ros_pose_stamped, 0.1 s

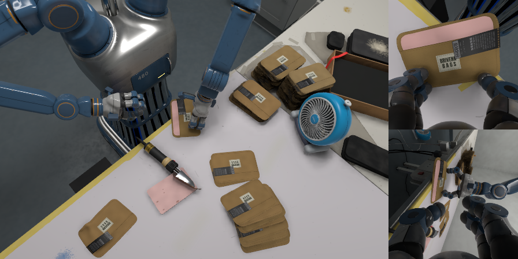R 290 -147 871, 51 81 -30, 5 31 95, 25, tips 0 -24 116, 15 23 117, -15 23 118. L 406 22 785, -12 -17 -98, -69 72 -4, 77, tips 0 51 115, 15 -49 117, -15 -48 117. Camera 705 -346 1626, -27 34 -90, 69 72 6
right_pose: {position: {x: 0.2895, y: -0.1470, z: 0.8709}, orientation: {x: 0.176, y: 0.786, z: 0.558, w: 0.201}}
right_gripper: {position: 0.0250}
right_thumb: {thumb_x: 0.0000, thumb_y: -0.0244, thumb_z: 0.1159}
right_index: {index_x: 0.0153, index_y: 0.0233, index_z: 0.1173}
right_middle: {middle_x: -0.0153, middle_y: 0.0231, middle_z: 0.1176}
left_pose: {position: {x: 0.4061, y: 0.0224, z: 0.7851}, orientation: {x: 0.369, y: -0.923, z: 0.058, w: 0.087}}
left_gripper: {position: 0.0765}
left_thumb: {thumb_x: 0.0000, thumb_y: 0.0507, thumb_z: 0.1154}
left_index: {index_x: 0.0150, index_y: -0.0485, index_z: 0.1175}
left_middle: {middle_x: -0.0154, middle_y: -0.0483, middle_z: 0.1173}

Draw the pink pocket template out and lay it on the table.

right_pose: {position: {x: 0.2838, y: -0.1051, z: 0.8537}, orientation: {x: 0.209, y: 0.740, z: 0.607, w: 0.200}}
right_gripper: {position: 0.0254}
right_thumb: {thumb_x: 0.0000, thumb_y: -0.0244, thumb_z: 0.1164}
right_index: {index_x: 0.0149, index_y: 0.0235, index_z: 0.1174}
right_middle: {middle_x: -0.0153, middle_y: 0.0234, middle_z: 0.1178}
left_pose: {position: {x: 0.4058, y: 0.0229, z: 0.7806}, orientation: {x: 0.368, y: -0.924, z: 0.063, w: 0.086}}
left_gripper: {position: 0.0760}
left_thumb: {thumb_x: 0.0000, thumb_y: 0.0501, thumb_z: 0.1160}
left_index: {index_x: 0.0149, index_y: -0.0488, index_z: 0.1174}
left_middle: {middle_x: -0.0154, middle_y: -0.0480, middle_z: 0.1171}
